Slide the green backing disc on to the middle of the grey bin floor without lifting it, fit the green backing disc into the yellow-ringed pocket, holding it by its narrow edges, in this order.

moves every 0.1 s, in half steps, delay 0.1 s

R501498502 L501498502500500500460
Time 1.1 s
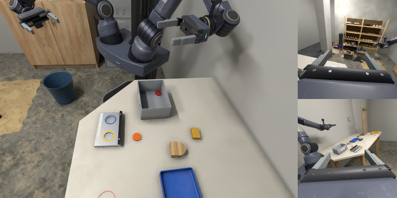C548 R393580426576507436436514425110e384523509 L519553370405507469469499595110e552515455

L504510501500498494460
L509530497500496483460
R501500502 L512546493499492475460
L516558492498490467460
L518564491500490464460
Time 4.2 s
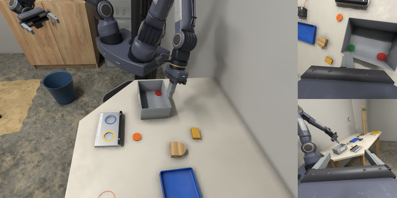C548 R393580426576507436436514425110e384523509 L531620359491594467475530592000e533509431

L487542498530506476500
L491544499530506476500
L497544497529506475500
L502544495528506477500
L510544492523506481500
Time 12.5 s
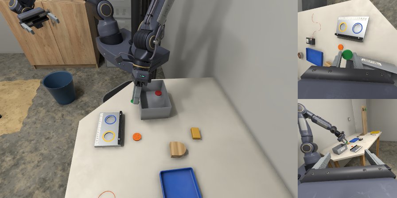C548 R393580426576507436436514425110e384523509 L493616346486587453485545588034e530511423

L430512425527502499500
L435524432536502500500
L437538438538502499500
L444558446538502499500
L456568456535500498500e459582398
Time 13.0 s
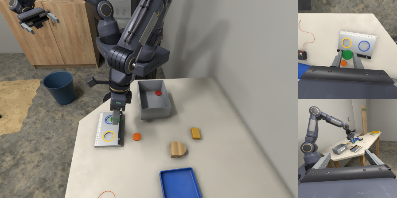C548 R392580426576507436436514425110e384523509 L476625328487597481486517598034e517524396

L473560472529500498500
L486544484523500498500
L494522494513500500500
hold
hold
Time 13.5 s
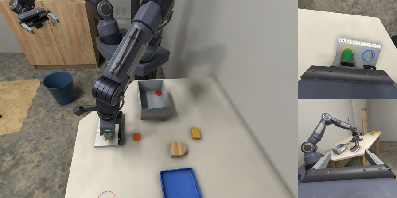C548 R393580426576507436436514425110e384523509 L472635324488599499486499599034e512536383

hold
L501510502
L501520504497500499500
L501522504
L501512502
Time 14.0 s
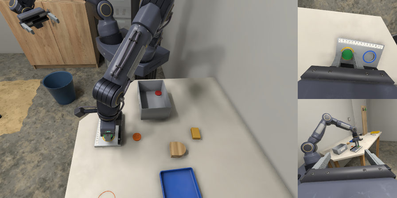C548 R393580426577507436436514425110e384523509 L472638324488599498487500599034e511537383

L503506501499500498500
L504502501500500494500
L503500501501500485500
L501500502503500480500
L501500502503500484500
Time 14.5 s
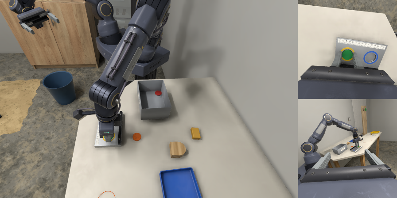C548 R393580426576507436436514425110e384523509 L472639324497600499487501599034e507538382

hold
hold
hold
L501498502500500500510
L501498502500500500507
hold
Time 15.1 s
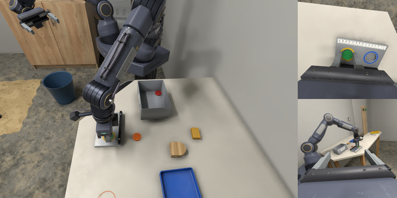C548 R393580426577507436436514425110e384523509 L472639324500600500487501599034e505539382

hold
L501490502
L501478502
L501476502
L500486500
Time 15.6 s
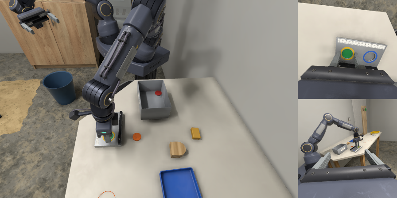C548 R393580426577507436436514425110e384523509 L472637324500600500487501599041e506537383

hold
L501498502
hold
L501488502498500501540
L501474502498500501540
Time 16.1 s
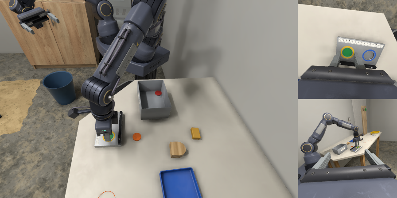C548 R393580426577507436436514425110e384523509 L472635324500600499487501599041e506537383

L501454504492502503540
L502438506479502508540
L503428509470500511540
L505424515467500510540
L505426519467500510540
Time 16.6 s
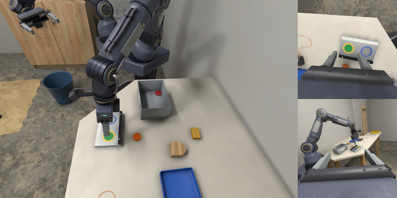C548 R393580426577507436436514425110e384523509 L473620326494598481487518597080e512524395

L506428523468500512530
L510430526468500512500
L508430529467500510500
L508440527471500508500
L506452521477500508500
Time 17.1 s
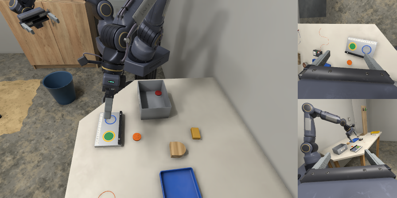C548 R393580426577507436436514425110e384523509 L474602332485587453484544588110e522512415

L505470513487500505500
L502486506494500502500
hold
hold
hold
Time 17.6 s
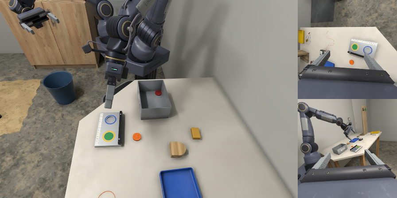C548 R392580426577507436436514425110e384523509 L475598334483584448483549585110e525511420

hold
hold
hold
hold
hold
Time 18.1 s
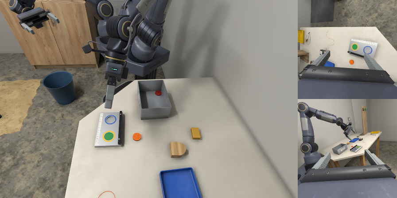C548 R393580426577507436436514425110e384523509 L475598334483584448483549585110e525511420

done
